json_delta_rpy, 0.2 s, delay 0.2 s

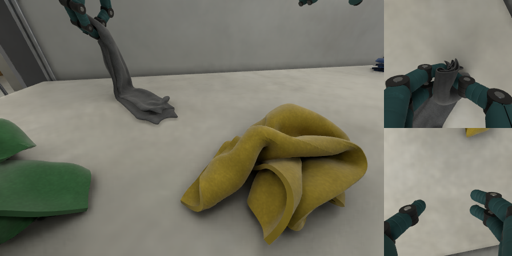R 489 -232 1001, 9 1 -100, 1 100 1, 60, tips 0 -39 145, 12 38 147, -12 38 146. L 575 227 958, 12 33 -94, 96 -29 2, 0, tips 0 9 142, 12 -9 144, -12 -8 144. Base. Head 0 32. Camera 185 0 933, 85 0 -53, 0 -100 0

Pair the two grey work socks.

{"left": {"position": {"x": -6.5, "y": -13.7, "z": -2.8}, "rotation": {"roll": 3.2, "pitch": -1.4, "yaw": -3.1}}}
